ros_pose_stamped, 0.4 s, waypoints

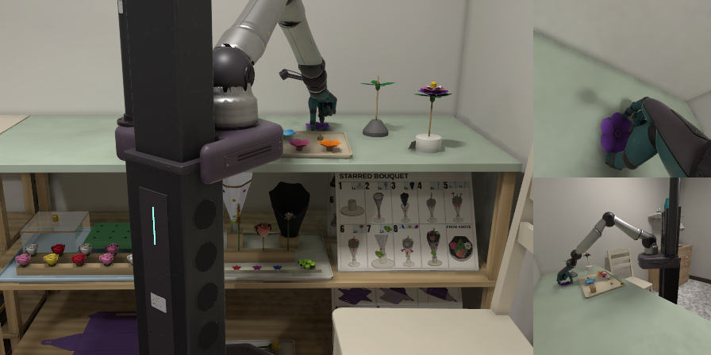R 718 203 795, 1 0 -100, 97 25 1, 47, tips 15 4 125, 15 88 125, 6 43 73, -10 40 65, -21 39 59. Base. Camera -875 -860 1243, 74 59 -31, 63 -78 1
pose: {position: {x: 0.7185, y: 0.2026, z: 0.7953}, orientation: {x: 0.613, y: 0.790, z: 0.002, w: 0.002}}
gripper: {position: 0.0466}
thumb: {thumb_x: 0.0150, thumb_y: 0.0042, thumb_z: 0.1247}
index: {index_x: 0.0151, index_y: 0.0880, index_z: 0.1252}
middle: {middle_x: 0.0062, middle_y: 0.0435, middle_z: 0.0733}
ring: {ring_x: -0.0096, ring_y: 0.0402, ring_z: 0.0654}
little: {little_x: -0.0213, little_y: 0.0392, little_z: 0.0592}
base: {forward: 0.0000, left: 0.0000, turn_left: 0.000}

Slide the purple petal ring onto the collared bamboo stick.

pose: {position: {x: 0.7180, y: 0.2032, z: 0.8033}, orientation: {x: 0.613, y: 0.790, z: 0.002, w: 0.002}}
gripper: {position: 0.0433}
thumb: {thumb_x: 0.0150, thumb_y: 0.0060, thumb_z: 0.1247}
index: {index_x: 0.0151, index_y: 0.0849, index_z: 0.1254}
middle: {middle_x: 0.0061, middle_y: 0.0435, middle_z: 0.0715}
ring: {ring_x: -0.0096, ring_y: 0.0411, ring_z: 0.0628}
little: {little_x: -0.0213, little_y: 0.0392, little_z: 0.0572}
base: {forward: 0.0002, left: 0.0000, turn_left: 0.000}
